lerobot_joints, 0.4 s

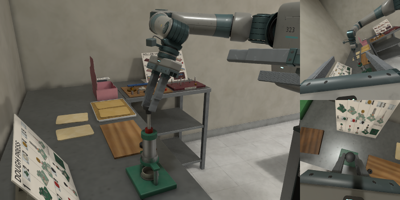R joints 96 40 -97 121 69 -78 -106, 614 -152 300, 40 6 -91, 16 -99 1, 38. L joints 24 28 11 132 -79 77 -45, 489 152 477, 28 -96 -7, -87 -22 -44, 128. Torso joints 836. Base. Camera 885 560 583, -34 -88 -33, -93 36 -1
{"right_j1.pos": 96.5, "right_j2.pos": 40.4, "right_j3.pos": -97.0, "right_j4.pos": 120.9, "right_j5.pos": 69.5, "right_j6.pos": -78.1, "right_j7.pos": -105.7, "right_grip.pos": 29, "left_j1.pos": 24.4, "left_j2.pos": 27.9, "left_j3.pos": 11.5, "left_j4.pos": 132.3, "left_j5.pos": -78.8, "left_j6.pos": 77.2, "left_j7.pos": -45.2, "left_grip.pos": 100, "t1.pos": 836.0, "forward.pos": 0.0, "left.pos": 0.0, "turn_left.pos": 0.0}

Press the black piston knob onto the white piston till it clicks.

{"right_j1.pos": 95.1, "right_j2.pos": 40.2, "right_j3.pos": -98.9, "right_j4.pos": 120.8, "right_j5.pos": 67.0, "right_j6.pos": -76.4, "right_j7.pos": -104.7, "right_grip.pos": 0, "left_j1.pos": 24.8, "left_j2.pos": 28.0, "left_j3.pos": 11.5, "left_j4.pos": 132.3, "left_j5.pos": -78.7, "left_j6.pos": 77.2, "left_j7.pos": -44.8, "left_grip.pos": 100, "t1.pos": 832.8, "forward.pos": 0.0, "left.pos": 0.0, "turn_left.pos": 0.0}
